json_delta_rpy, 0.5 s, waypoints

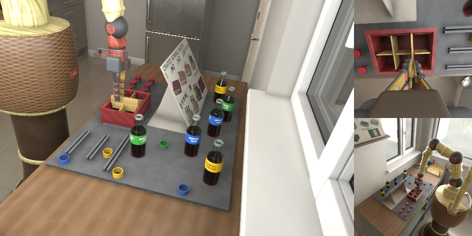R 424 -83 110, 0 0 -100, -10 -100 0, 3. Base. Camera 747 -1034 649, -7 84 -53, 99 14 9

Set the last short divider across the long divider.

{"arm": {"position": {"x": 0.2, "y": -0.2, "z": -31.0}, "rotation": {"roll": 0.0, "pitch": -0.2, "yaw": 0.0}, "grip": 0.00}}
